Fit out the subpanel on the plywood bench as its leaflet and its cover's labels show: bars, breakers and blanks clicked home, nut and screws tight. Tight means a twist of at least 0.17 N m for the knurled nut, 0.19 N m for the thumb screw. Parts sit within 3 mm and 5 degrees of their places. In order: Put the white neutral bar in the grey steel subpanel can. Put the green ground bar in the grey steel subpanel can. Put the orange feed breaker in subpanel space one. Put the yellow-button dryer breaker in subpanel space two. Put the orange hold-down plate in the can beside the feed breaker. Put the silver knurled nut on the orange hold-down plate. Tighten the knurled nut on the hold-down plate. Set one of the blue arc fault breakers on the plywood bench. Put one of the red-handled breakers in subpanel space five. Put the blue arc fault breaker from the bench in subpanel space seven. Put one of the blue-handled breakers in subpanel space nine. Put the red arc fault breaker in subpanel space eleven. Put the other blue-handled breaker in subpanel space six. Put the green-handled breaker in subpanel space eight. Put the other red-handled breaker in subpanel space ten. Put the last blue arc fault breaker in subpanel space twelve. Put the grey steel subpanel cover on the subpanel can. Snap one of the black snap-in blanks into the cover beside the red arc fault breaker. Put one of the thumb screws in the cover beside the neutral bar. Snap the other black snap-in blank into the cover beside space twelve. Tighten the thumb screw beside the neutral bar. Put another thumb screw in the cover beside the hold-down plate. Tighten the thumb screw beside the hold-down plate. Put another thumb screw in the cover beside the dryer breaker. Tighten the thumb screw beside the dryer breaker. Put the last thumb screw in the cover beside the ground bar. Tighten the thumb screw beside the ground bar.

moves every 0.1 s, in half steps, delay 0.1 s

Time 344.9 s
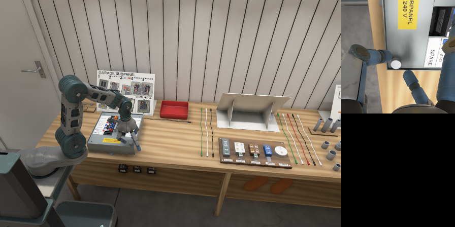C541 R441758494501600499577500564038t500471657i616500645m500528657r387500647e397647459

R400500546
R399500547i504500496r495500496
R399500547
R400500551m500501500r498500498
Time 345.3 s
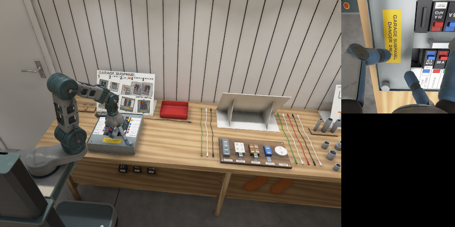C541 R419758504501600498577500564041t500470657i623500639m500530657r377500639e386645461

R407500559
R414500567502502501500
R419500573
R422500579502502501500
